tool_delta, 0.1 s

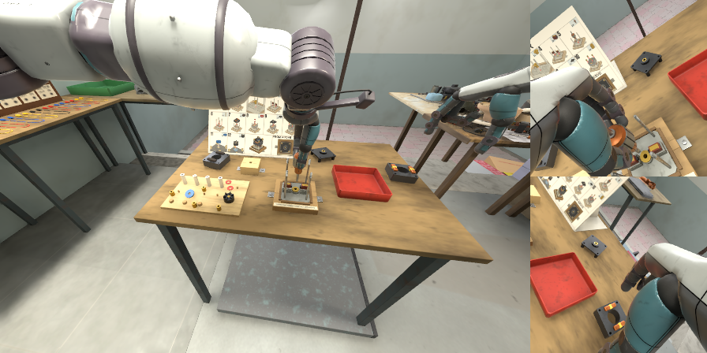R 489 199 424, -1 100 0, -42 0 91, 63, tips 21 1 153, 21 114 155, 9 55 93. L 100 261 424, 0 100 0, -13 0 -99, 30, tips 21 -31 153, 34 -81 155, 9 -83 154. Base. Head 4 38. Camera 418, 0 61 79, 100 0 0

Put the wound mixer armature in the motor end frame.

R500499500500500500499t500500500i500500500m500500499 L500501521500500500485t501488497i499506498m500506498 B500500500
